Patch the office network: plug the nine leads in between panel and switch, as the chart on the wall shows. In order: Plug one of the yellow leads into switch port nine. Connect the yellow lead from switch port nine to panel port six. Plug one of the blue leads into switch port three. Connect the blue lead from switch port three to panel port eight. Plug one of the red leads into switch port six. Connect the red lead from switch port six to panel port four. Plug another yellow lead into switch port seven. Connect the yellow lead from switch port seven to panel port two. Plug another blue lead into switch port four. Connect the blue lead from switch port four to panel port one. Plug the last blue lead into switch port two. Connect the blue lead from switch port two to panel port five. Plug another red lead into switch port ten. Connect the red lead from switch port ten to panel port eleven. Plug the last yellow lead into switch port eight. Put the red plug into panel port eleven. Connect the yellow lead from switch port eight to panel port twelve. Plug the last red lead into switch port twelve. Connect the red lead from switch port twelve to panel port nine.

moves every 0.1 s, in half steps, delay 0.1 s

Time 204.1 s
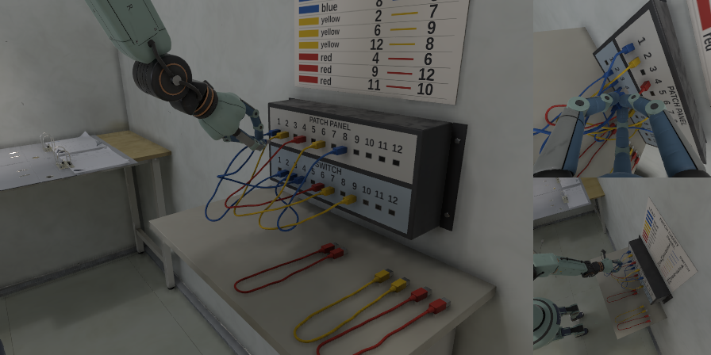C520 R496549446559558556580463453006t500487645i504501645m487508645e427442372

R570506500501518498500
R554506516
R538506520t499509496i499498499m508490494
R521502514t499506497i500499500m506492496
Rt499506497
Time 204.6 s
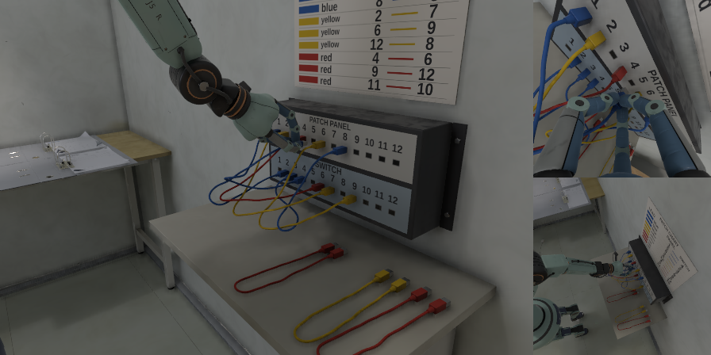C520 R514551445567557547572462442006t500487645i504501645m487508645e433447375

Rt499507497
hold
R502500501
R507498506496500499500
R512498509492498498500
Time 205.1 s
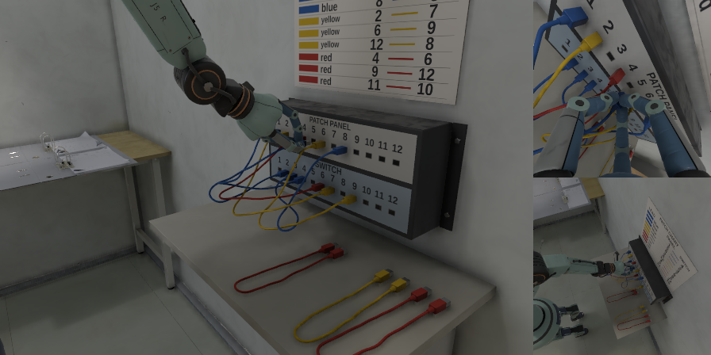C520 R515550446568557547572462442006t500486646i504501645m487508646e434448376

R512498509t500505498i494498497m507496497
R509500506
R505500505
R505500503
R509500506
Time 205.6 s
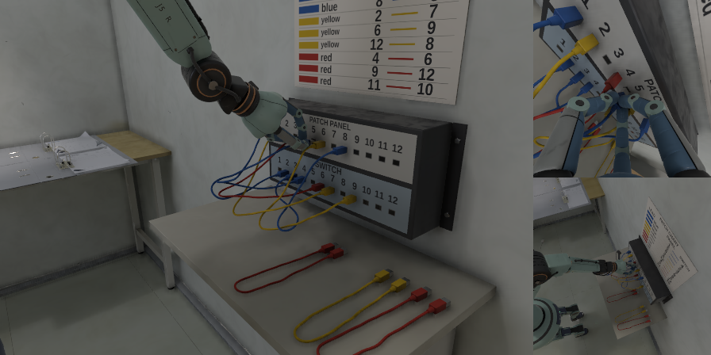C520 R517550448568558546572459444006t500486646i502501644m486508646e434449377

R513500507
R514500510t500507497i495497497m508495496
R516502510t500508497i494496496m510494495
R513502507t500509496i493496495m511494494
R511502507501500498500i493496495m512494494
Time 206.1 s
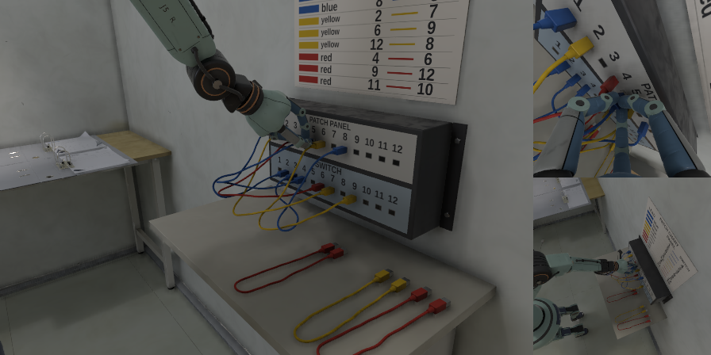C520 R519550449568558546572460444005t500486646i502501644m486507646e435450377

hold
hold
R503504503
R498504499t500506497i498499498m509496496
R493506494504500493500t500500499i507504501m502499499
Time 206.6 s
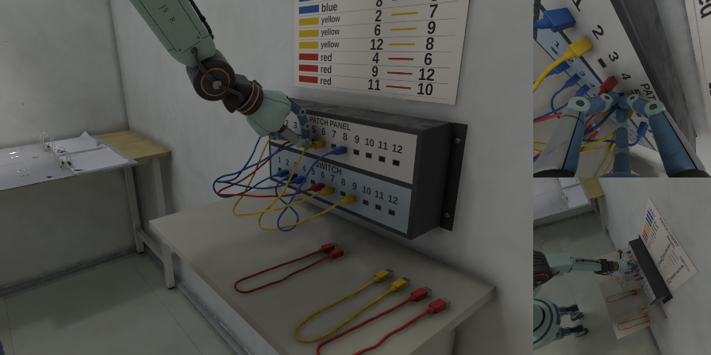C520 R519550449568557545572459444004t500486646i501501643m486507646e435450377

R487508488510500486500t500496501i513508503m498501501
R483508485512500485500t500495501i515508504m497501501
R481506485512500487500i510506503m495500502
R486504490506500491500t500497500m494500501
Ri501501500
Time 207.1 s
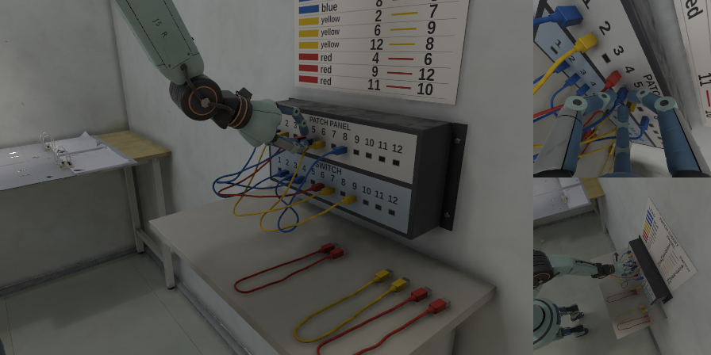C520 R516551446574546550567456440019t500482647i515509647m486509646e436451378

R500502500501500498500m496500501
R500502500t500504501i495497500m502498501
Rt500504500m504498500
Rt500505500m505497500
Rt500506500i495497500m505497500
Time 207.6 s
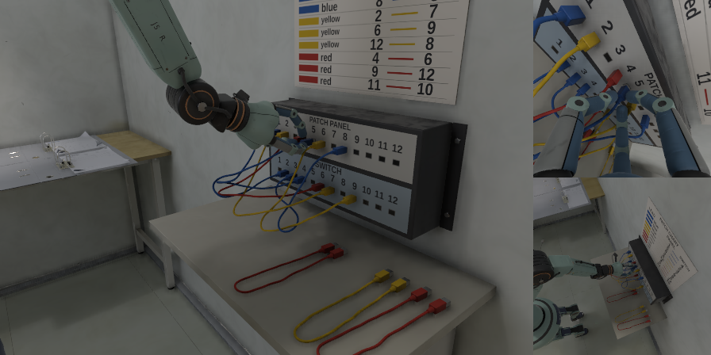C520 R515551446575544550566456440014t500484647i512507647m486508647e436451379

Rt500505500i495497500m505497500
Rt500505500i495497500m506497500
Rt500501499i494497499m506497499
Ri494497499m501500499
Rt500500499i495497499
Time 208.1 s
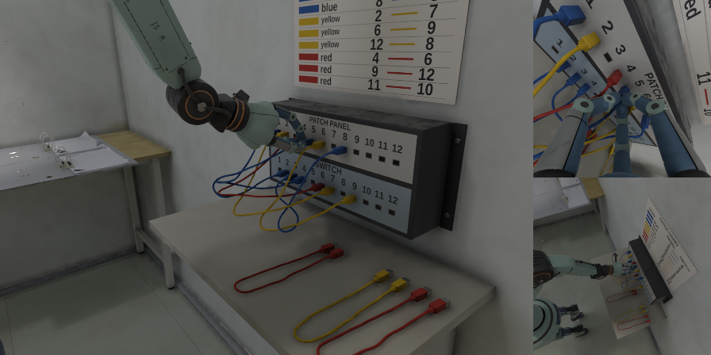C520 R515551446575544550566456440003t500488647i506503647m491505648e436451379

Ri495497500
Rt500512494i486492490m517490490
Rt500521488i476486479m528484480
R501500502t500515492i482490485m522488486
R505500505i483491487
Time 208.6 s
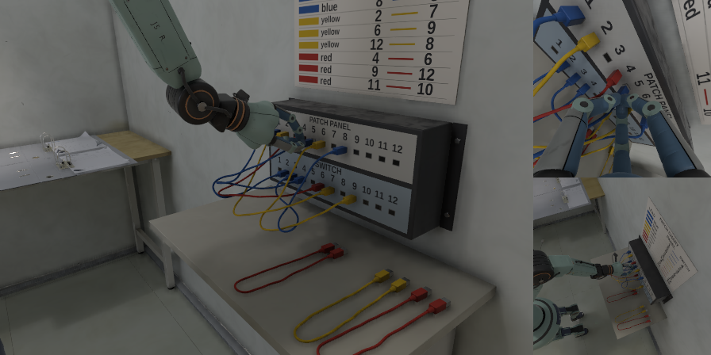C520 R515551446575544550566456440000t500491646i503501646m493504646e436451379

R510498509t500514492i481490485m521489486
R516498510
R521498516t500510495i486493490m516492490
R524498519t500506497i492496494m511495494
R524500519t500504498i495497496m509497496
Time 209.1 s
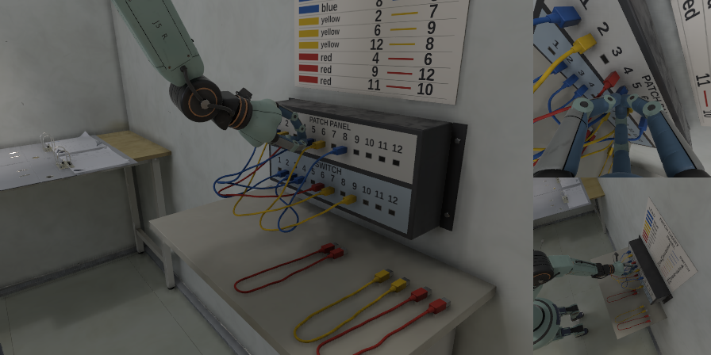C520 R517550447574545549567456440000t500491646i502501646m491503646e436451379

hold
Rm510496496
R506504508t500502499i498498497m507498497
R496506501t500497500i505503499m500502499
R494506500t500494501i510505501m496504500
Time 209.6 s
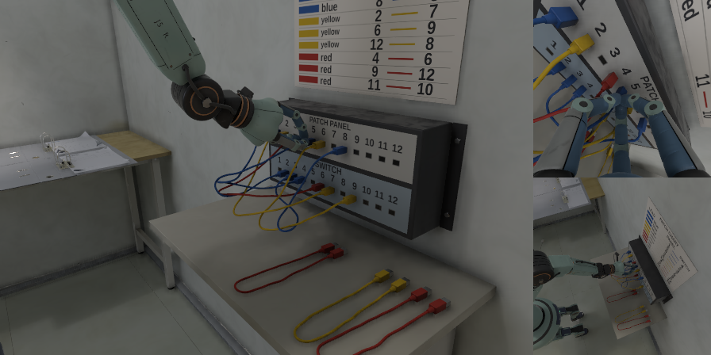C520 R517550447575545549567456440000t500491645i504503646m491504647e436451379

Rt500494501i509505501
Rm494502501
Rt500497501m495502501
Rm495502501
Rt500498501
hold
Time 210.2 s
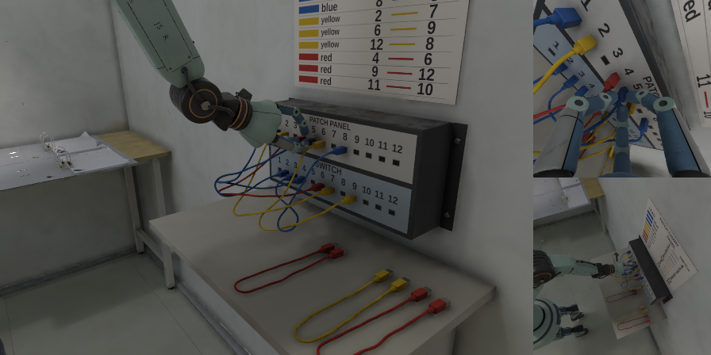C520 R516551447575544550566456440015t500484647i513508647m487508646e436451379

R497498495t500495501i503502500m494503501
R481490485t500495500m493503500
R464484470499500502500t500495500
R456504453496500507500t500499499m497501500
R458534439491500512500t500506500i496497500m503498500
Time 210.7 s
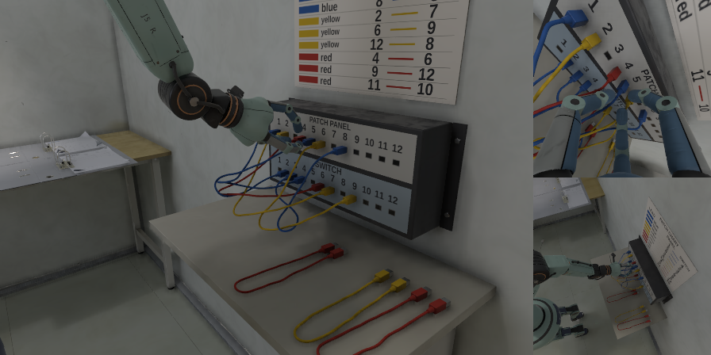C520 R511549443574545550567456440025t500479647i516510647m481511646e433448376

R467560436488500515500t500505500i496497500m504498500
R477578436487502517500t500505500i496497500m504498500
R481586439487502519500t500506500i495497500m505498500
R481586439486502521500i495498500m504498500
R479586437486504521500t500505500i495498500m504498500
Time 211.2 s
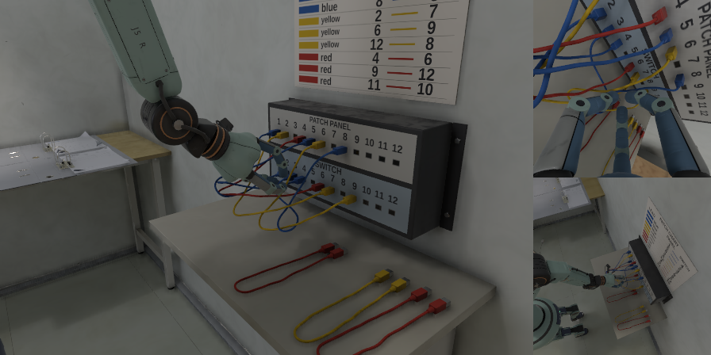C520 R503568425566561543573460444013t500487647i511506647m485508647e436448374

R481584439486504521500t500506500i495497500m505497500
R482580442489504520500t500506500i495497500
R485572448489504518500t500505500m505497500
R488554460492504514500t500504499m505497500
R493536473495504511500t500503499m505497500
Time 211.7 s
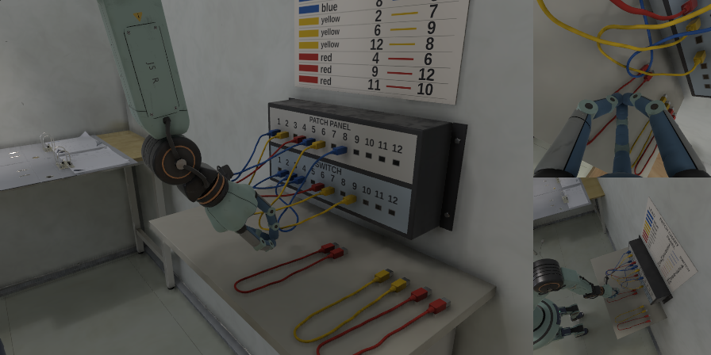C520 R498589409555577533577468446001t500493648i506505648m491505647e445456375

R495518486i497497498m502499499
R499506496t500506497i492495495m505497496
Ri493495496m505497496
Ri493495496
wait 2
R508512508
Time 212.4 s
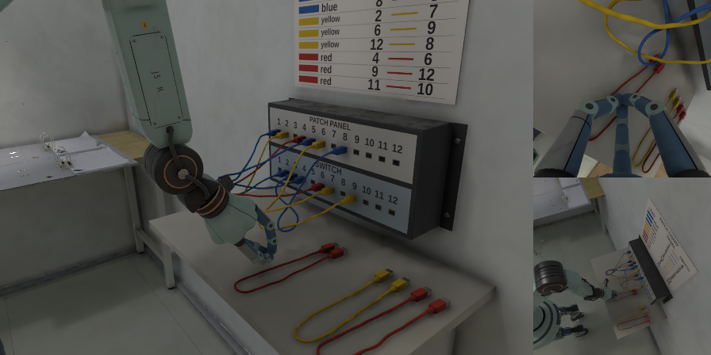C520 R497593406553579531578470445000t500494647i506504648m492504647e448458375

R517526515i494496496
R517528513498500499500
R512522509t500505497
R507520506
R503518503
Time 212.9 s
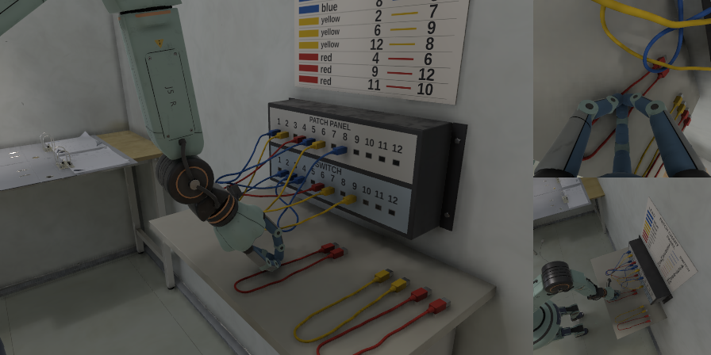C520 R501599409553579531578469445000t500494647i506505647m493504647e451464378

R502510501i494496497
Rt500509495i488492492m511494493
Rt500520487i474484479m524486481
Rt500530478i464478464m534480467
Rt500528480i465479466m532481470
Rt500523485i471481475m526485478
R500502500t500519489i476483481m522487484
R500504500t500516491i479485484m519489487
R499504498t500514492i481486486m517490489
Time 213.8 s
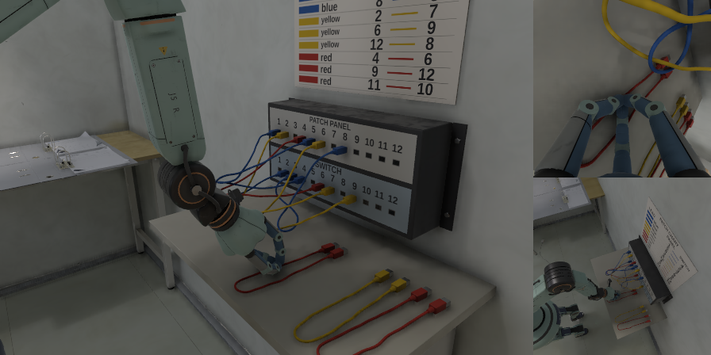C520 R501601409553579531578469445000t500496646i504505647m494504646e453466379

R488504491t500513493i482487488m515490490
R474504481500500500500t500512494i484488489m514491491
R465504476t500511494m513491491
R463506474t500511494i485489489m513492492
R465504476t500510494i485489490m512492492
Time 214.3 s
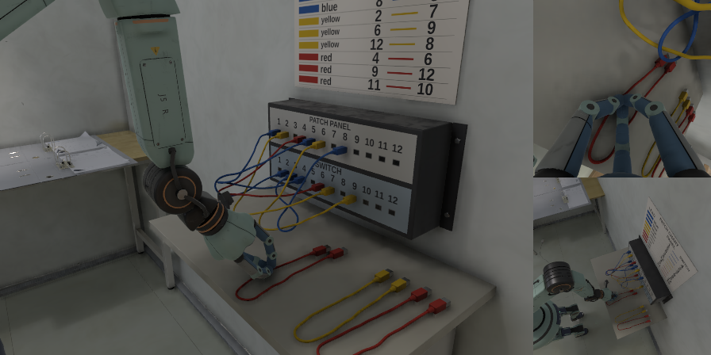C520 R496600406554578531577469445000t500496646i505505648m493505646e452465379

R465504476t500510495i486489490
R465504474m512492493
R467504475t500509495i486489491m511493493
R479504484t500505497i491492493m507495495
Rt500496499i501498497m500499498
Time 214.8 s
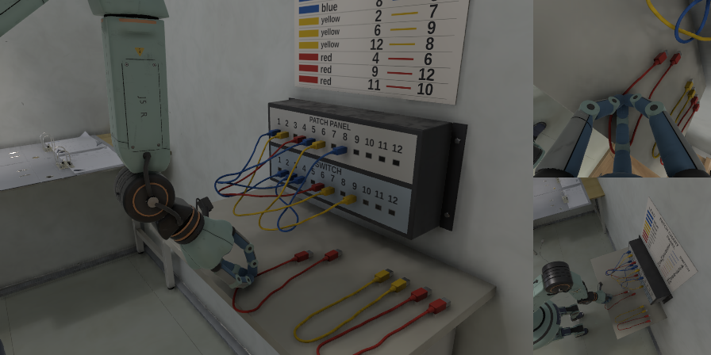C520 R487600399554578531577469445000t500496646i505506648m493505646e452464379

Rt500490500i507501498m494502500
Rt500489501i507502499m493503501
R498502499t500488501m493503501
Rt500489503m493503502
Rt500489503m493502502
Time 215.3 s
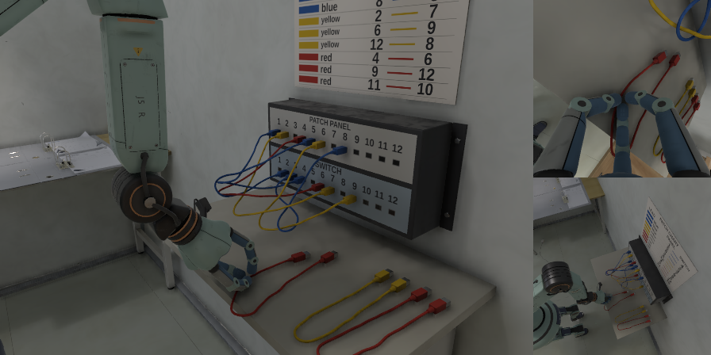C520 R487600399554578531577469445009t500489644i512507646m490507645e452464378

Rt500490504i501500500m493502502
Rt500492503i499499499m496501501
Rt500499501i495496497m503497499
Rt500503499i491494495m508495496
Rt500505499i490494495m509493496
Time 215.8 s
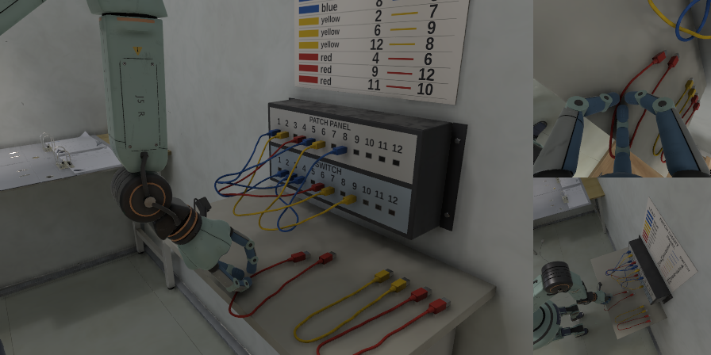C520 R487600399554579531578469445009t500488644i510506645m489507645e451464378

Rt500504499m507495496
Rt500494504i507504504m494503504
Rt500492504m494504503
R498490499t500487504i510506503m491506503
R496468499t500485504m492505502
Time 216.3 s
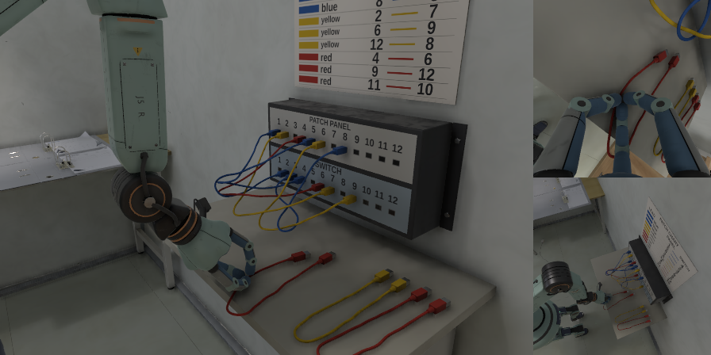C520 R487600399553579531578469445008t500489645i511506646m490506645e452464378

R504448499502496501500
R530444504505490497500t500499500m498501500
R561458512508484494500t500504499
R590486521510476492500
R604508523510468492500t500503499
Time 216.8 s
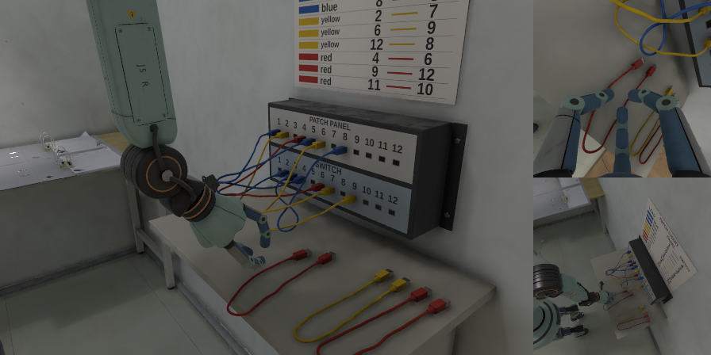C520 R495589401552576539582469451023t500479647i517509646m484510646e448455371

R604516521509466490500
R590514519507468489500
R566510515503476490500
R541506509502484494500
R517504505
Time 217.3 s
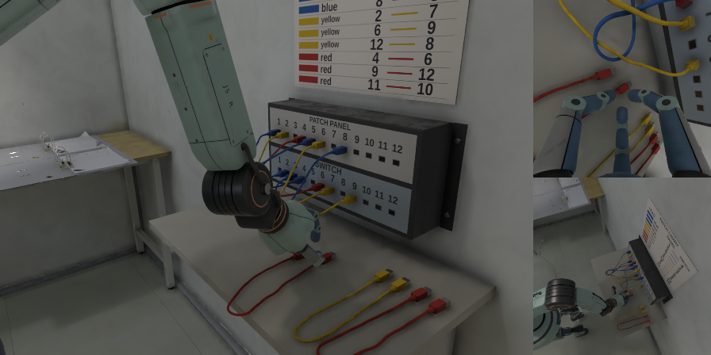C520 R519592407545569556589464472022t500481647i517509647m484510646e461466364

R504502499501498498500
R500500500
R500500500
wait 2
R502500501
hold
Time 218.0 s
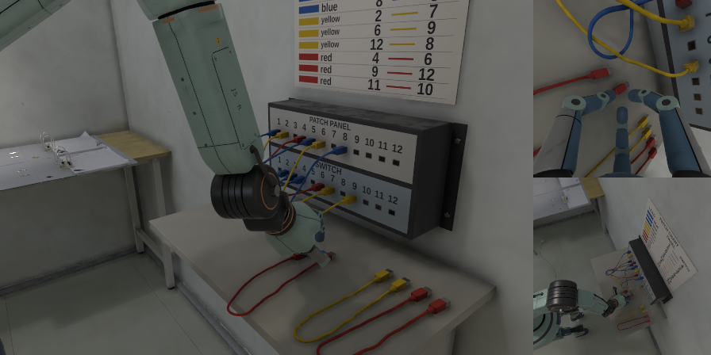C520 R520592407545569558589464474022t500481647i517509647m484510646e463467363

hold
R511514513
R520528526
R520532526500502500500
R515528521
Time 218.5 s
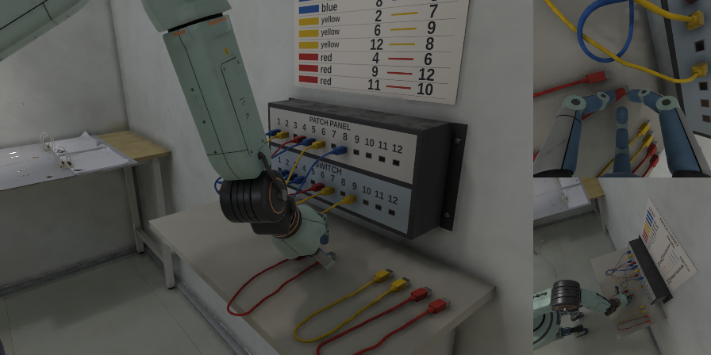C520 R523596411545569557589464474022t500481647i517509647m484510646e464470365

R509524513
R505520505
R501512502
R500510500500500500500t500502501i496498500m503497500
hold
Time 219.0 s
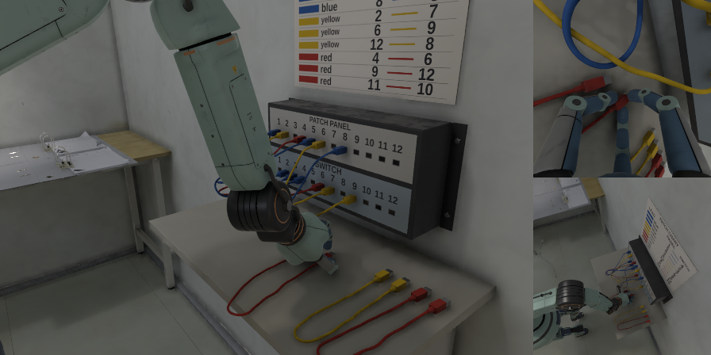C520 R524600414545568558589463473019t500484645i517509647m485510646e467476368

Rt500499502i496498500m500498501
Rt500495501i495498500m497499500
Rt500495501i496498500
Ri495498500
Ri495497500
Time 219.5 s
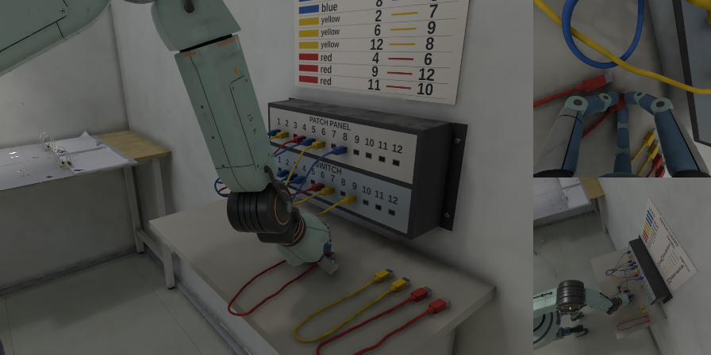C520 R525600414545568558589463473013t500486644i510506647m486510646e467476368

Ri495497500
Ri497498500
Rt500499501i495497497m502497499
R500506500t500502500i493496495m505495498
R500500500
R500494500
R500480500t500503499m505496497
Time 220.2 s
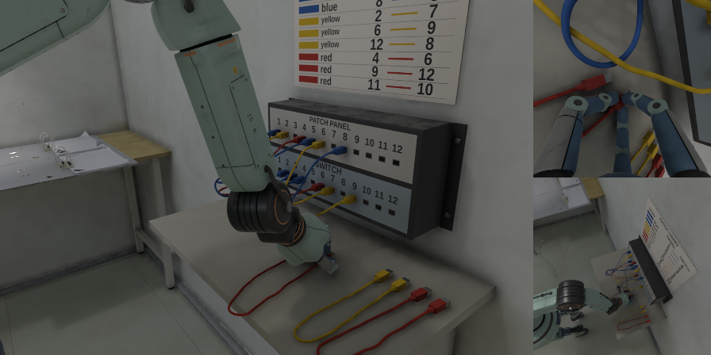C520 R525600414545568558589463473010t500485645i507504646m486509646e467476368

R500464500t500505498i495497498m507496497
R501456498t500506497i498499499m507495496
R501456498
R500462500
R500474500
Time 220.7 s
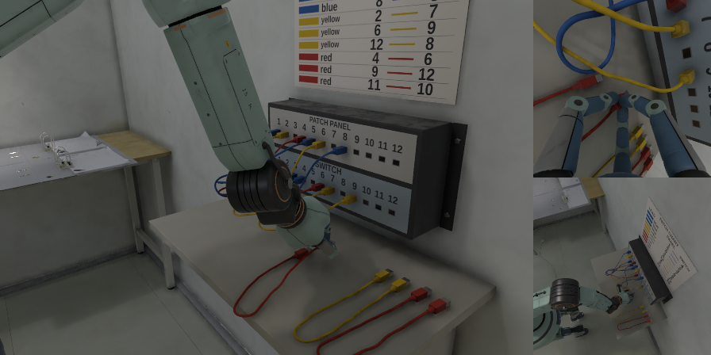C520 R525591413545568558589463473007t500486645i504502645m487509646e463469366

R500486500i499499500m506494496
hold
R500500500
hold
R500498500
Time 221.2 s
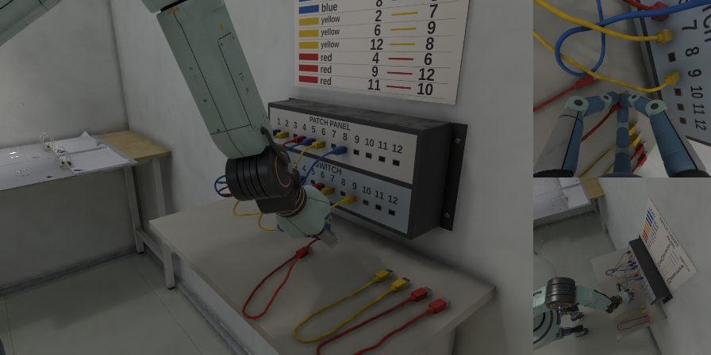C520 R525587413545568558589463473007t500486645i504502645m487509645e461466365

R503480495507508498500
R507462489514516493500m506493496
R512446487520520489500
R521440489522522485500
R534460503515518489500
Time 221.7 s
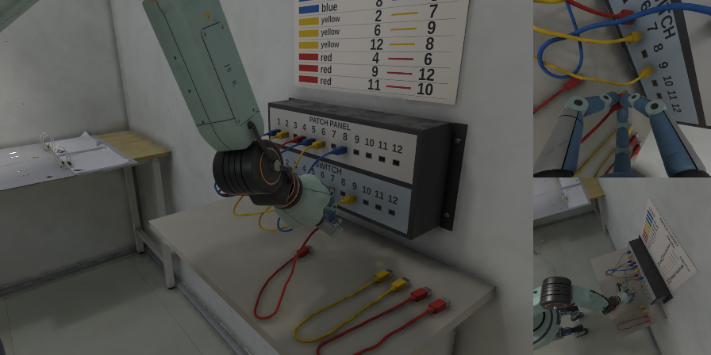C520 R527578411556559559583462459007t500486645i504502645m487508645e458462364

R542484519508508494500
R539498527
R528502520501502498500
R514502510t499506497m506492496
R503500503500500500500
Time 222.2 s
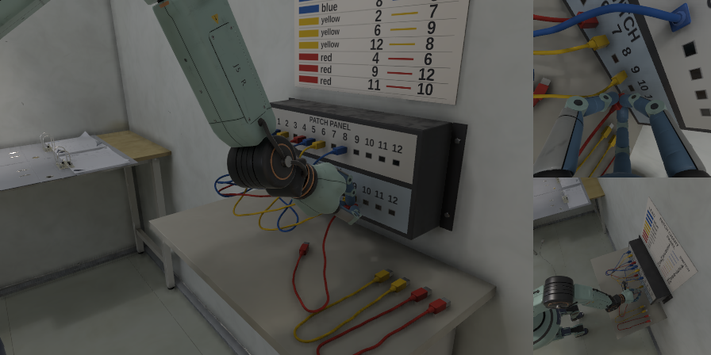C520 R537575416562553558578461451007t500486645i504502645m487508645e459464365

hold
hold
hold
hold
hold
